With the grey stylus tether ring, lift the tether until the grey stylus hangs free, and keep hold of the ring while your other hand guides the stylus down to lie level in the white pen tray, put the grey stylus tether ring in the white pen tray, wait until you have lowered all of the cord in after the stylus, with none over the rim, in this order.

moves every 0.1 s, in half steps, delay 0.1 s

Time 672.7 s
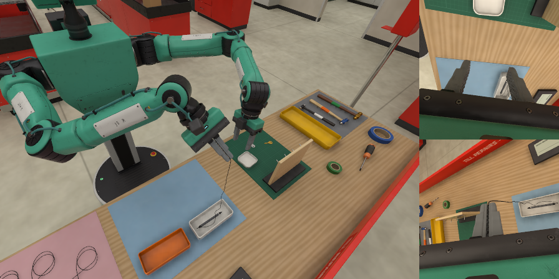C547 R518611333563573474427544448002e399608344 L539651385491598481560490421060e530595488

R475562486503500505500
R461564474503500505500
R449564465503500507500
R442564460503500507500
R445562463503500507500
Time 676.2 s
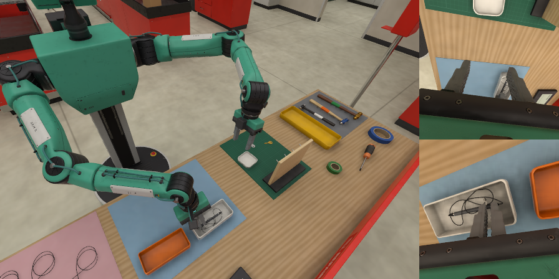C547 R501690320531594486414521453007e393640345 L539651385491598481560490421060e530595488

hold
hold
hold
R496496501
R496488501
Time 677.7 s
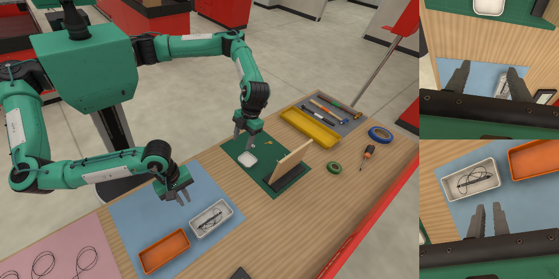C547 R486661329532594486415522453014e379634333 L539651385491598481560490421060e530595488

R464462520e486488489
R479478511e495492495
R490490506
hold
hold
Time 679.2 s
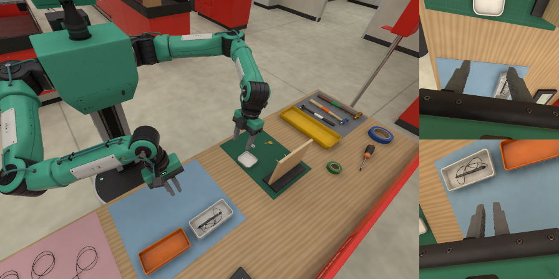C547 R480655332531594487415522453014e375632330 L539651385491598481560490421060e530595488

R498498501
hold
hold
hold
hold
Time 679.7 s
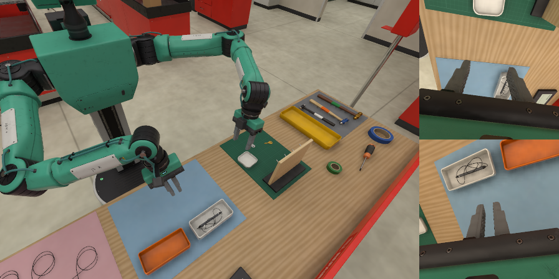C547 R480655332531594487415522453014e375632330 L539651385491598481560490421060e530595488

hold
hold
hold
hold
hold
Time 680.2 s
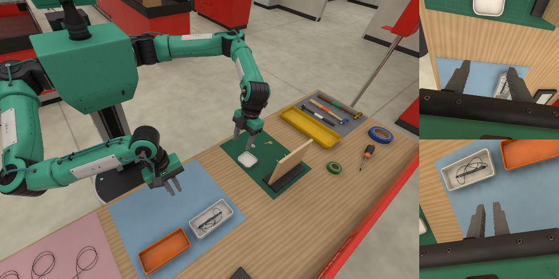C547 R480655332531594487415522453014e375632330 L539651385491598481560490421060e530595488

done
